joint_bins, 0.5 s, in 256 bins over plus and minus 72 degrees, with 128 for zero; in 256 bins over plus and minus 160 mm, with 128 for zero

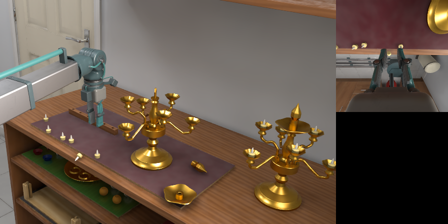R joints -11 95 172 172 -1 -93 7, 845 153 131, 4 -1 -100, 7 -100 2, 26. Torso joints 615. Base. Camera 54 -784 721, 72 56 -41, 64 -77 7

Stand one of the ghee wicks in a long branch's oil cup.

125 119 97 97 129 139 132 68 128 128 128 128
